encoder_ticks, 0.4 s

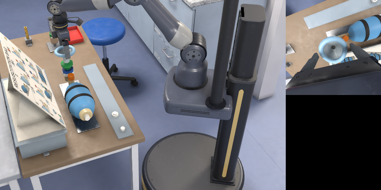R joints -5 48 49 0 82 -27, 640 47 226, -1 0 -100, -53 85 0, 106. Torso joints 507. Base. Camera 36 1440 1214, 13 -75 -65, -99 -17 -1
1996,2599,2610,2048,2985,1736,106,507,0,0,2048

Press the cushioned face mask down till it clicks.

1995,2602,2617,2048,2975,1736,106,507,0,0,2048
